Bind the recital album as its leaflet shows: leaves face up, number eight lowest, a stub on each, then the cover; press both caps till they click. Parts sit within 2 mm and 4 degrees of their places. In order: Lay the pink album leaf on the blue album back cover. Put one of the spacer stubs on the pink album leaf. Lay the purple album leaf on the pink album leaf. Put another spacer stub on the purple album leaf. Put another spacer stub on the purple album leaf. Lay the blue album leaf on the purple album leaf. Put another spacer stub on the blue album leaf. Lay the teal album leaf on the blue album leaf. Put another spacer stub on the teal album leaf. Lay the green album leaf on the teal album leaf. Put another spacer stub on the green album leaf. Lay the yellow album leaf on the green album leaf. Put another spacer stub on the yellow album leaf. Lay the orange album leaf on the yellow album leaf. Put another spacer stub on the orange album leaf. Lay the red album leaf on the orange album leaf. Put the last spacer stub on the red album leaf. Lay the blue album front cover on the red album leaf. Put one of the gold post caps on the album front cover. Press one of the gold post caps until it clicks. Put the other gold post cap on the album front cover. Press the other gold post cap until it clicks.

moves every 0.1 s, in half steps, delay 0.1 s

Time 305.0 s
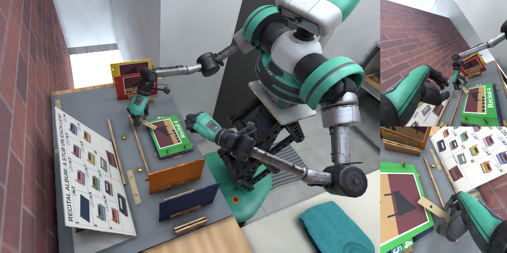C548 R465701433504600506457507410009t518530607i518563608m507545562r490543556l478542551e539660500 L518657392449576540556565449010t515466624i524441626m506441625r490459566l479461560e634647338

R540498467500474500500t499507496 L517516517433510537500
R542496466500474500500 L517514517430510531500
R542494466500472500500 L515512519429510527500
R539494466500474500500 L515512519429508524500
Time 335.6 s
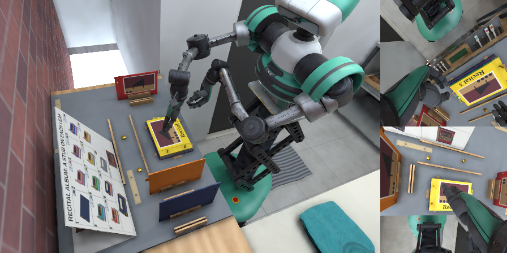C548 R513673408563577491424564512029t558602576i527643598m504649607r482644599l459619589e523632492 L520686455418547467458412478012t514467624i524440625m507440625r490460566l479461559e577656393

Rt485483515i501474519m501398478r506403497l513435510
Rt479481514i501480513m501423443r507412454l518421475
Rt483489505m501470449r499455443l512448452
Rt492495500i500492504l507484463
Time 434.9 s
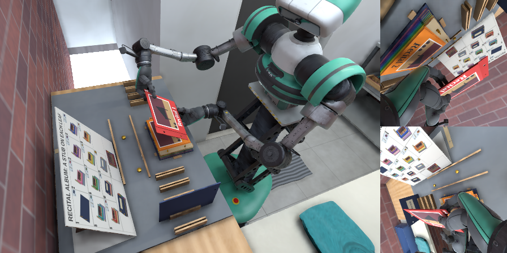C548 R478656427563517424453586481000t515539624i524552625m506553624r489543556l478542551e533653504 L503671421426438474559421517026t515474624i524433626m506432625r490459566l479461559e596666372

Lt500498500i500504500m500502500
Lt500495500i500506500m500505500
Li500506500
Lt500496500i500506500m500505500
Lt500496500i500506500m500505500
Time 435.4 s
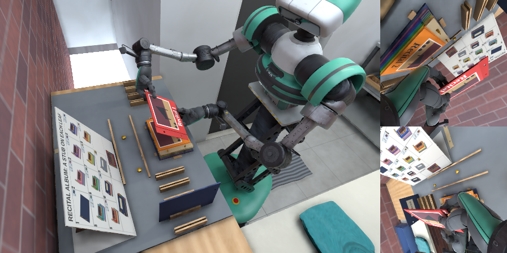C548 R478656427563517424453586481000t515539624i524552625m506553624r489543556l478542551e533653504 L503671421426438474559421517017t515470624i524438626m506437625r490459566l479461559e596666372

Lt500496500i500506500m500505500
Lt500496500i500507499m500505500
Lt500496500i500506499m500505500
Ri496486494m499491496 Lt500496500m500505500
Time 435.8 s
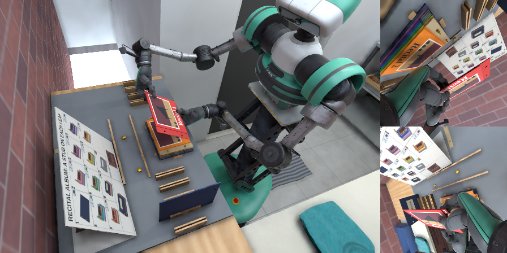C548 R478656427563517424453586481000t515539624i524552625m506553624r489543556l478542551e533653504 L504671421426438474559421517006t515465624i524446626m506443625r490459566l479461559e596666372

Lt499500500i499500500m500505500
Lt500495498i499503499m500502499
Lt501485494i498508496m500505496r500500498l500500498
Lt503476490i497512495m499508494r500500497
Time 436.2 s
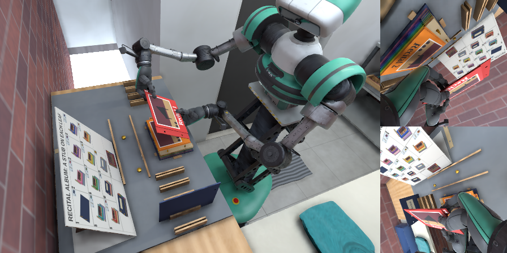C548 R478656427563517424453586481000t515539624i523552626m505553625r489543556l478542551e533653504 L504671421426438474559421517002t515464625i524447626m506447626r490459566l479461559e596666372

Lt503476490i497513495m499509495r500500497l501500497
Lm499509495r500500497
Lr500500497l501500498
Lr500500497l500500498
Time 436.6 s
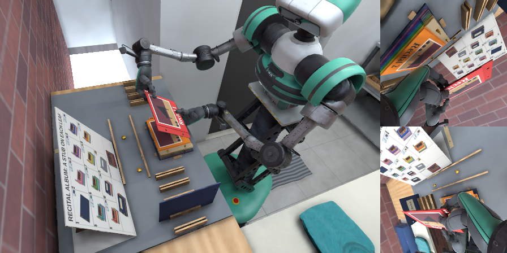C548 R478656427563517424453586481000t515539624i523552626m505553625r489543556l478542551e533653504 L503671421426438474559421517000t515462624i525449625m506448624r490459562l479460556e596666372

Lr500500497l500500498
hold
Rt503518493i498490496m500492497 Lr500499497l500499498
Rt501506498i499496499m500497499
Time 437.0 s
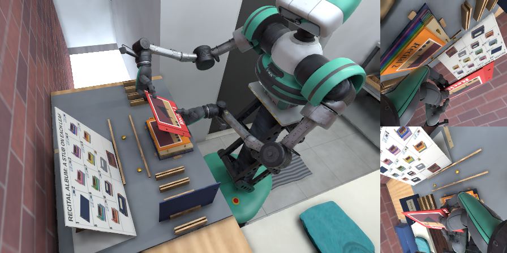C548 R478656427563517424453586481000t515539624i523552626m505553625r489543556l478542551e533653504 L503671421426438474559421517000t515462624i526449625m506448624r490460559l479460554e596666372

Rt500499500i500501500m500501500
Rt500499500i500501500 Li495512494r499499499l500499499
Rt500499500i500502500m500502500
Rt500499500i500502500m500502500
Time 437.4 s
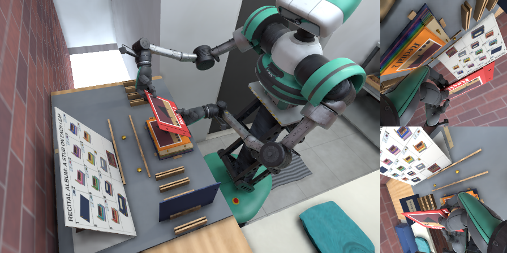C548 R478656427563517424453586481002t514537624i523553626m505555625r489543556l478542551e533653504 L504671421426438474559421517000t515462624i526450625m506448624r490458557l479459552e596666372

Rt500495500i500507500m500506500r500499501l500499501 Lr500499499
Rt501494500i500510500m500507500r500499502
Ri501507500r500498506l500499504
Rm501503500r500499504l501498505
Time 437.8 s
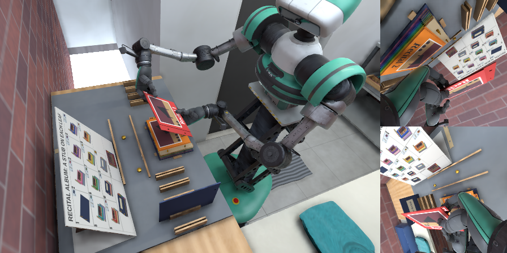C548 R478656427563517424453586481013t514533624i523560626m505560625r490542557l478541551e533653504 L504671421426438474559421517000t515462624i526450625m506447624r490457556l478459551e596666372

Rl501499506
Rr501498503
R498498504r501498503l501499502
R485494519r500499503l501500502
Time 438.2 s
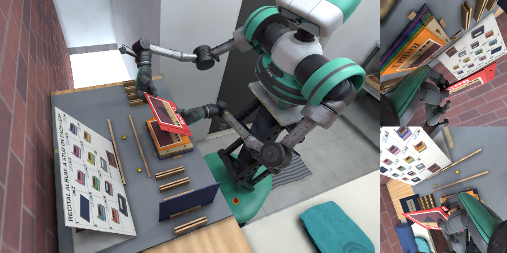C548 R478656427563517424453586481018t515530624i524563626m506563625r490540562l478539558e533653504 L504671421426438474559421517000t515462624i526450625m506447624r490457556l478459551e596666372

R468488539
R453484558r500501501 Lt504476490i494512494m500508496
R453484567501500501500r500501501
R483482563507500510500r500501501
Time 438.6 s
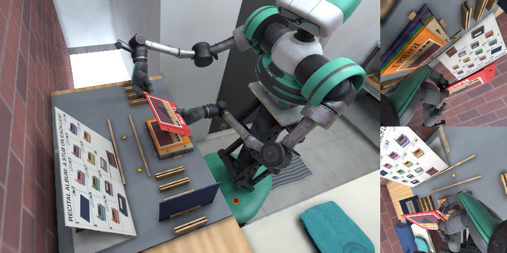C548 R472654435563517424453586481018t515530624i524563626m506563625r490539565l479539560e530648505 L504671421426438474559421517000t515462624i525450625m506447624r490457556l478459551e596666372

R523480553514498520500
R563476528519496529500e531530564
R591474499521494530500e534526567 L504498502
R605476471523490527500e524512551 L507502510504498496500
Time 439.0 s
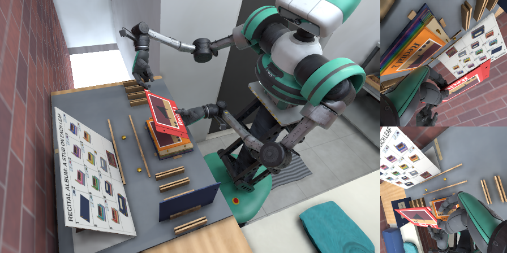C548 R474651446560532427442581488018t515530624i524563626m506563625r490540566l479539560e532649515 L503671421426438474559421517000t515461624i522448625m506447624r490457556l478459551e596666372

R607480450526488525500e506494530 L509506519510498490500
R602486433529486519500e486474511 L512512527517498483500
R595496423531484515500e469458488 L513518531522496479500
R587510417534482509500e460454461 L512522533525498474500
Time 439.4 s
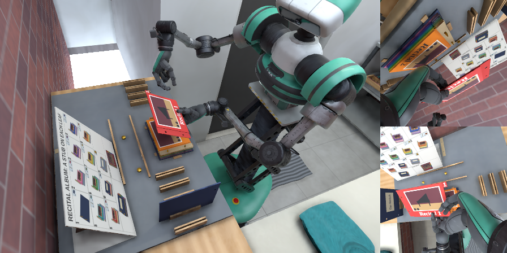C548 R497648437557557440428569498018t515530624i524563626m506563625r490540566l479539560e533648523 L505673425422446469553416512000t515461624i522448625m506447624r490457556l478459551e597668375

R580526413535480505500e456446440 L509522530528500471500
R567544414538478502500e461448424 L511520526530500471500
R556560419537480501500e471458412 L509516521529500472500
R544576430534482498500e485474415 L508514520527502477500
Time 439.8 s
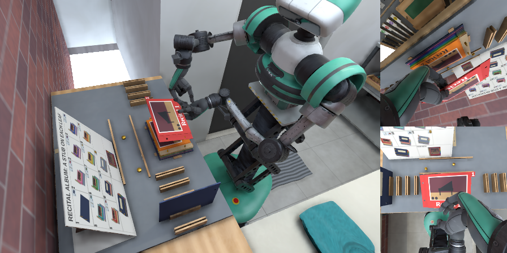C548 R514655419560572467424565505018t515530624i524563626m506563625r490540566l479539560e524636510 L507680431414471459535406494000t515461624i522448625m506447624r490457556l478459551e598671381

R532582447528484498500e495486425 L505512517523502481500
R519570468518490499500e504500452 L505510514517502486500
R509552486508496500500 L503510509511500492500
R503524494 L501504504
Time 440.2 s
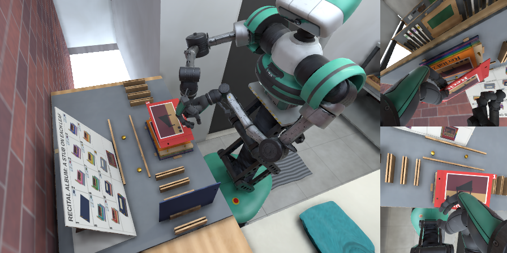C548 R522672408564576490425565510018t515530624i524563626m506563625r490540566l479539560e522633494 L509684435410491457520405477000t515461624i522448625m506447624r490457556l478459551e600672384

R501506499 L501502501501500499500
hold
hold
hold
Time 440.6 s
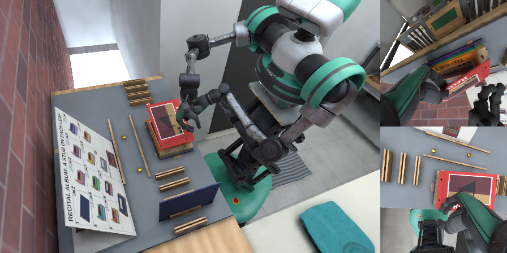C548 R522675408564576491424565510018t515530624i524563626m506563625r490540566l479539560e523634493 L509685435410494456519405474000t515461624i522448625m506447624r490457556l478459551e600672384

Lt503477490
hold
hold
R501516499t500502500i500498499m500498500 L500506497499500501500
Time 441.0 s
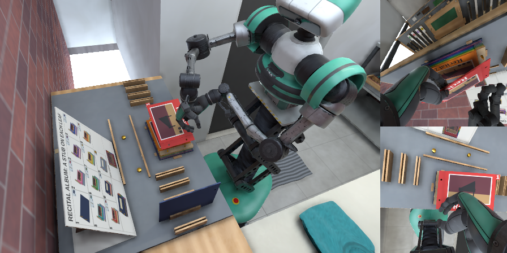C548 R522675408564576491424564510018t515530624i524563626m506563625r490540566l479539560e523634493 L509685435410494456519405474000t515461624i522448625m506447624r490457556l478459551e600672384

R501534499t500506499i499495499m500497499l500500499 L502514493498502504500
R501538499t500501500i500497500m500498500l500499500 L500518492498502504500
R500532497t500503499i500499499m500498499 L499514493498502504500
R500518497t501512496i499495498m500494498r500500498l500500498
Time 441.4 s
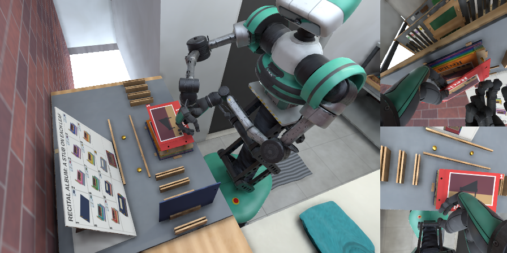C548 R522681407564576491424565510012t515534624i523559625m506561625r490540566l479539559e524636494 L509688434410492457520405475000t515461624i522448625m506447624r490457556l478459551e601673383

R500504500t500499500i500500501m500499500r500500501l500501500 L501500499
Rt500505498i500497499m500497499r500500499l500501499
Rt501512496i499493498m499494498r500500497l501501498
Rt500496501i500501500m500501500r500500501l500500501
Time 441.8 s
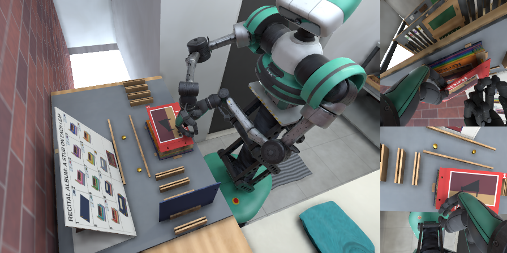C548 R522684407564576491424564510005t515538622i523557625m506558624r490540565l478539559e524637493 L509689433410491457521405475000t515461624i522448625m506447624r490457556l478459551e602673382

Rt500500501i500499500m500499500r500501500l500499500
Rt499491503i501505501m501505502r500500502l500500501
Rm500503502l500500501
R500500500 L500498500
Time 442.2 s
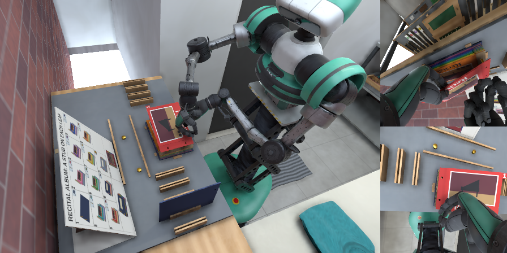C548 R522684407564576491424564510002t515539623i523556624m506556624r490540565l478539558e524637493 L509689433410491458521405475000t515461624i522448625m506447624r490457556l478459551e602673382

R500514500t500498501i500501501 L500506500
R500528500 L500514500
R500532500 L500514500
R500530500 L500510500
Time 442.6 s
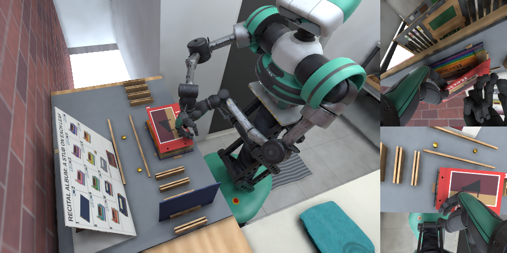C548 R522687407564576491424565510010t515534624i524560626m506559625r490540566l478539560e525638493 L509691433410491457521405475000t515461624i522448625m506447624r490457556l478459551e602673382

R500518500 L501506499
hold
hold
Lt502478490m499507497
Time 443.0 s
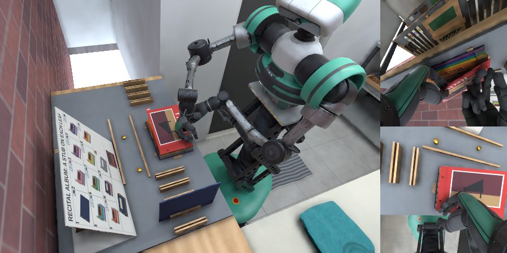C548 R522692407564576491424564510010t515534624i524560626m506559625r490540566l478539560e526640493 L509693433410491458521405475000t515461624i522448625m506447624r490457556l478459551e602673382

hold
hold
R501504501 Lt501489496i499507497m500504498
R501510501 L501496501499500499500t501500500i500501500m501500500
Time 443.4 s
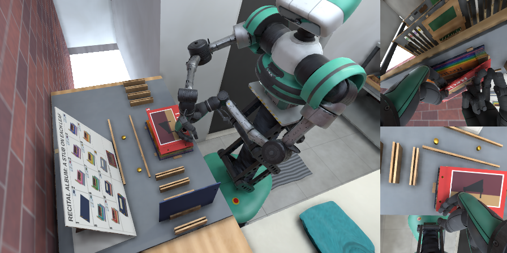C548 R522692407564576491424564510010t515534624i524560626m506559625r490540566l478539560e526640494 L509693433410491458521405475000t514461623i522448625m506447625r490457556l478459551e602673382

R501512501 L501498504497502486500t500501500i500499500m500499500
R500508503 L501498504495504472500t500501500i500499500m500498500
R500504503 L503498509491508456500t499502500i499499500m500498500
L503500511490510446500t500503500i499498500m500497500
